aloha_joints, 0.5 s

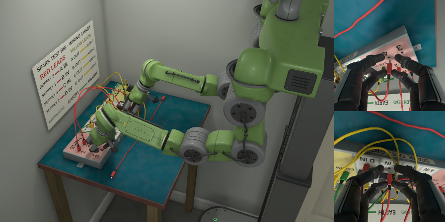R joints -14 -17 75 48 28 -92 -64, 598 -62 80, 45 13 -88, -27 96 0, 19, tips 18 -18 147, 18 17 147, -18 11 144, -18 -11 145. L joints 4 -12 72 45 46 -99 -94, 611 166 79, 39 -24 -89, 53 85 0, 19, tips 18 18 146, 18 -17 147, -18 -11 145, -18 11 145. Torso joints 743. Base. Camera 20 1010 1092, 26 -72 -64, -93 -36 2
[0.066, -0.215, 1.251, 0.794, 0.796, -1.721, -1.649, 0.15, 0.018, 0.018, 0.146, 0.018, -0.017, 0.147, -0.018, -0.011, 0.145, -0.018, 0.011, 0.145, -0.249, -0.304, 1.302, 0.834, 0.492, -1.599, -1.121, 0.15, 0.018, -0.018, 0.147, 0.018, 0.017, 0.147, -0.018, 0.011, 0.144, -0.018, -0.011, 0.145, 0.743, 0.000, 0.000, 0.000]

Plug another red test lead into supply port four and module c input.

[0.066, -0.220, 1.251, 0.797, 0.796, -1.720, -1.651, 0.15, 0.018, 0.018, 0.146, 0.018, -0.018, 0.147, -0.018, 0.003, 0.139, -0.018, -0.003, 0.138, -0.228, -0.319, 1.291, 0.847, 0.491, -1.579, -1.161, 0.15, 0.018, -0.018, 0.147, 0.018, 0.018, 0.147, -0.018, -0.003, 0.137, -0.018, 0.003, 0.138, 0.743, 0.000, 0.000, 0.000]
